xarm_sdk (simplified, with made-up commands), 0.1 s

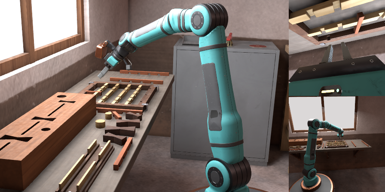R 620 -560 91, 64 -10 -76, 16 99 1, 28. Camera 369 1407 546, 2 -96 -28, -100 -2 1
arm.set_servo_cartesian([619.9, -559.5, 90.8, 179.4, 40.2, 170.1])
arm.set_gripper_position(216)

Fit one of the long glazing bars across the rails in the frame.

arm.set_servo_cartesian([590.6, -618.2, 90.4, 179.6, 40.2, 170.1])
